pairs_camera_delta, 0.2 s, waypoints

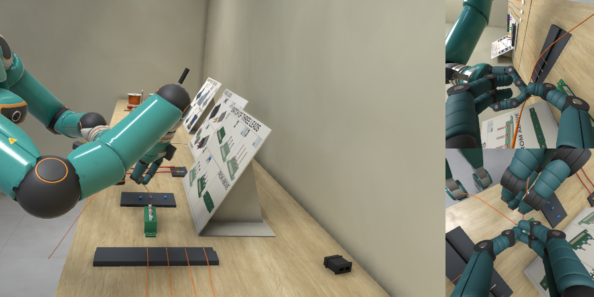R -187 67 1009, -38 67 64, 40 -50 77, 0, tips 0 -4 144, 12 6 146, -12 3 146. L -224 50 1005, 52 47 -71, -23 88 42, 20, tips 0 19 130, 12 -18 130, -12 -18 131. Base. Camera 435, 9 -97 -22

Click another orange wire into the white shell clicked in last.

R: position x=+0 y=+0 z=+0 thumb thumb_x=+0 thumb_y=+6 thumb_z=-3 index index_x=+0 index_y=-5 index_z=-2 middle middle_x=+0 middle_y=-5 middle_z=-2 | L: position x=+0 y=+0 z=+0 grip=+1 thumb thumb_x=+0 thumb_y=+0 thumb_z=+0 index index_x=+0 index_y=+0 index_z=+0 middle middle_x=+0 middle_y=+0 middle_z=+0 | base forward=+0 left=+0 turn_left=+0.0
